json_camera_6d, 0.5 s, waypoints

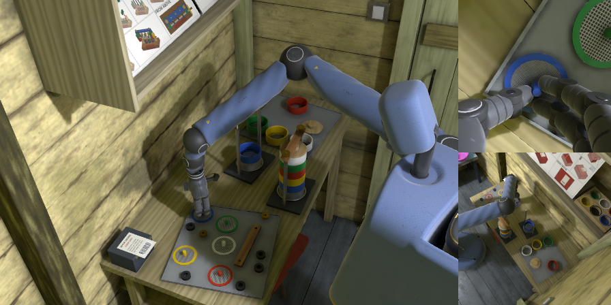R -110 217 1904, 5 76 65, 31 61 -73, 2, tips 0 -13 177, 15 14 179, -15 8 177. Base. Camera 1432, -5 -76 -65
{"arm": {"position": [-0.110, 0.217, 1.904], "rotation": [0.951, -0.233, 0.204, 0.306, 0.609, -0.731], "gripper": 0.002, "thumb": [0.000, -0.013, 0.177], "index": [0.015, 0.014, 0.179], "middle": [-0.015, 0.008, 0.177]}, "base": [0.000, 0.000, 0.000]}

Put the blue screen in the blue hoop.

{"arm": {"position": [-0.113, 0.183, 1.876], "rotation": [0.951, -0.233, 0.204, 0.306, 0.609, -0.731], "gripper": 0.000, "thumb": [0.000, -0.007, 0.174], "index": [0.015, 0.006, 0.176], "middle": [-0.015, 0.007, 0.176]}, "base": [0.000, 0.000, 0.000]}
